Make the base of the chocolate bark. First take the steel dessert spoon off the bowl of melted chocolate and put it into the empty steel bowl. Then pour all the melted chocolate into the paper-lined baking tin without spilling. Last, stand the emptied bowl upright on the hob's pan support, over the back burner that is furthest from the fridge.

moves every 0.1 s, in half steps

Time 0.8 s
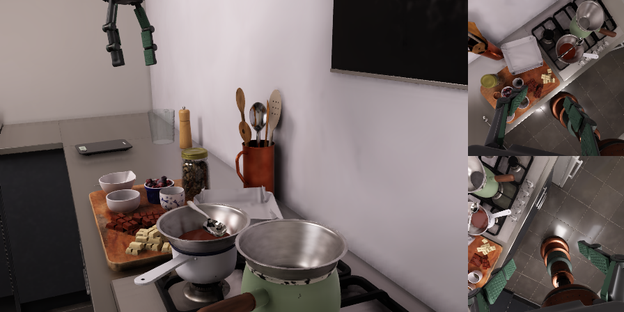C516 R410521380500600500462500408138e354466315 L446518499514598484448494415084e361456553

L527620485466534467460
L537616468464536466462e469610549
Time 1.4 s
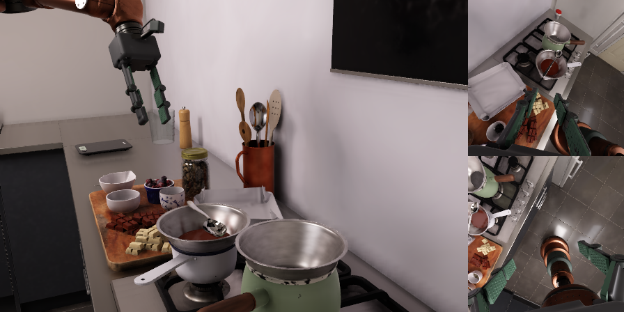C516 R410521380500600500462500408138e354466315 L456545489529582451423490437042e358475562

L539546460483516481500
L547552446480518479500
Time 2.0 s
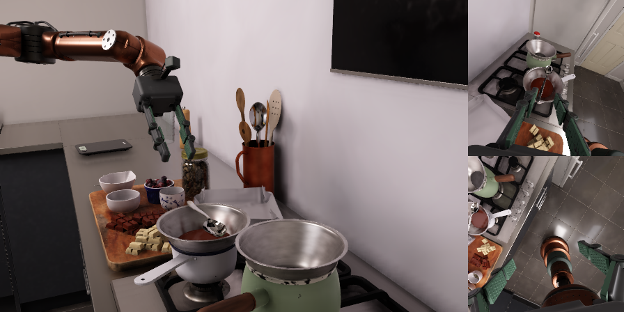C516 R410521380500600500462500408138e354466315 L471561470532563429411496455042e368509558

L551542423483516481500
L538528446487512486500
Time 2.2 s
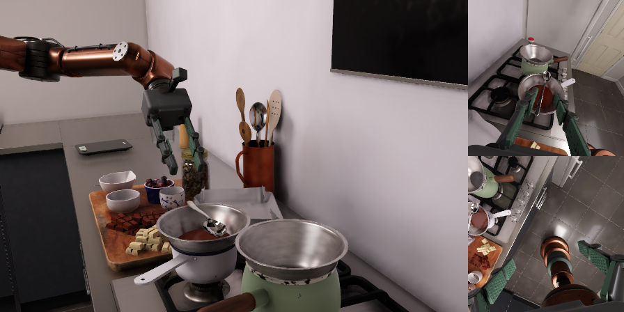C516 R410521380500600500462500408138e354466315 L476564463531557424408498460042e373519552

L526518467492508491500
L514510483
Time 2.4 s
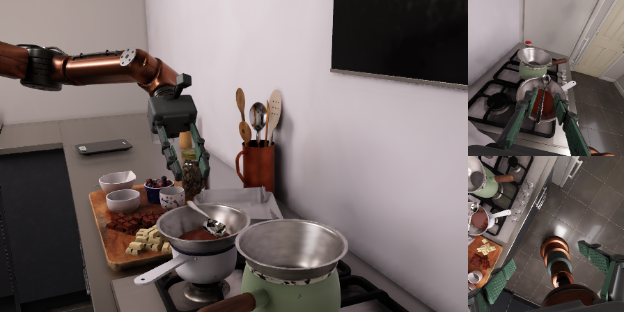C516 R410521380500600500462500408138e354466315 L478566460531555422407499463042e375524548

L507504492
L501500498
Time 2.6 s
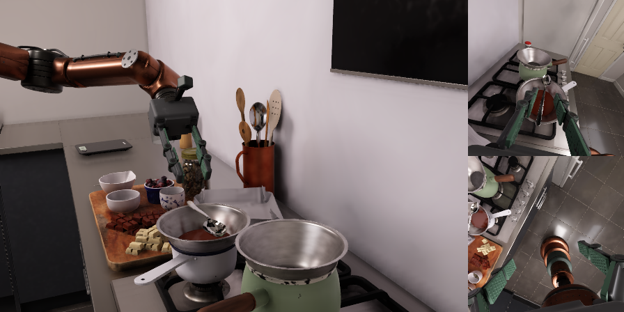C516 R410521380500600500462500408138e354466315 L478566459531555422407500463042e376526547

hold
hold
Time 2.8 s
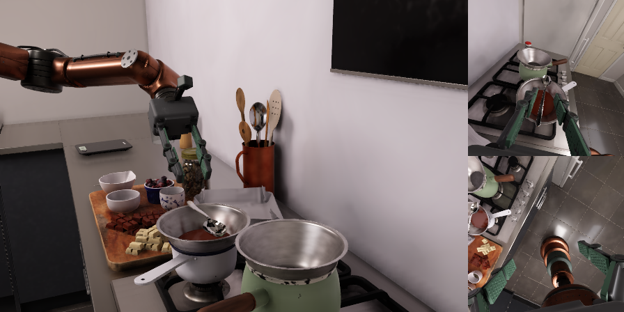C516 R410521380500600500462500408138e354466315 L478566459531555422407500463042e376525547

hold
hold
L500504496
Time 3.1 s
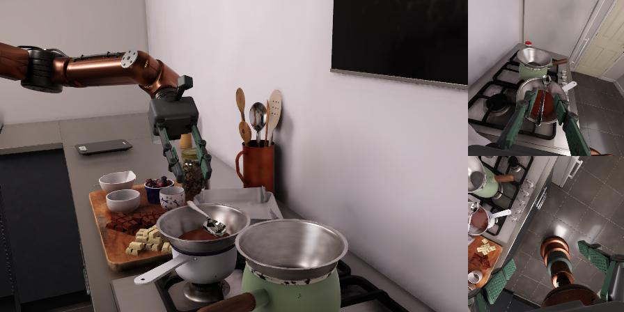C516 R410521380500600500462500408138e354466315 L478566459531555422407500463042e376525547

L503512490
L507526483498498499500
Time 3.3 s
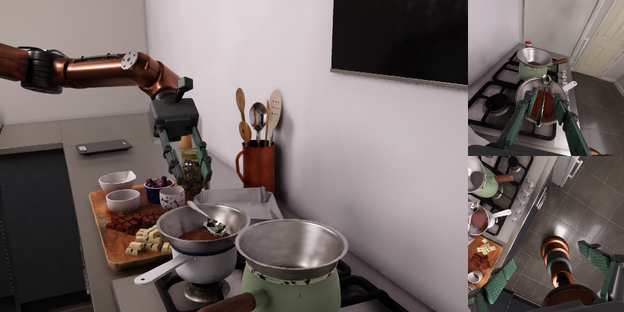C516 R410521380500600500462500408138e354466315 L479567459531555422407500463042e376526547

L511538476e507520483
L512548470
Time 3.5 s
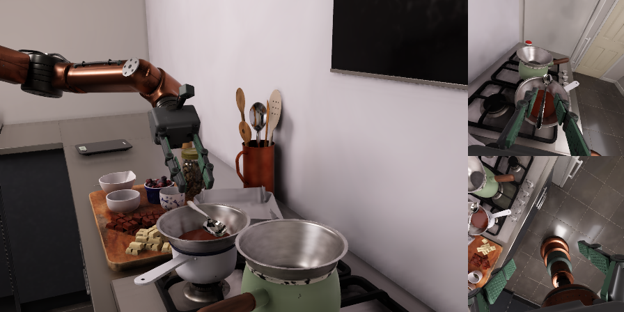C516 R410521380500600500462500408138e354466315 L480571456532554422408500462042e377528545

L514550464501498498500
L514548464
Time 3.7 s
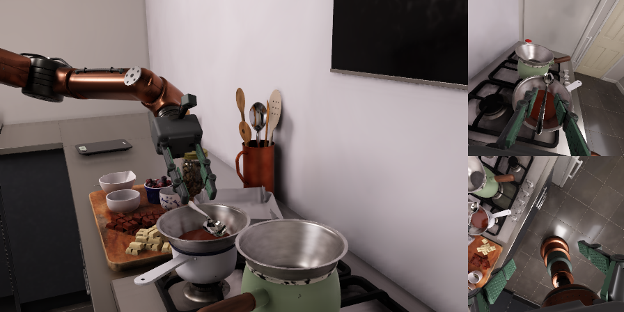C516 R410521380500600500462500408138e354466315 L481576453532554422408500462042e378530543

L514540467501498498500
L512530470
